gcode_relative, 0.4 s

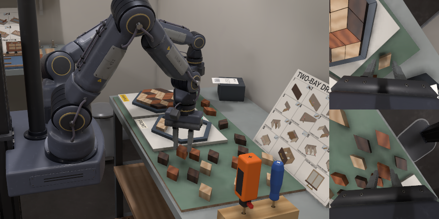R 400 -209 68, 0 0 -100, -82 57 0, 33. L 647 320 48, 0 0 -100, 75 66 0, 46. Base. Camera -65 -1374 707, 30 87 -38, 95 -32 3

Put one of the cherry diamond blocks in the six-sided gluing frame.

T1 G91 G1 X17.0 Y70.4 Z18.4 A-0.1 B0.0 C-16.3 S27.6
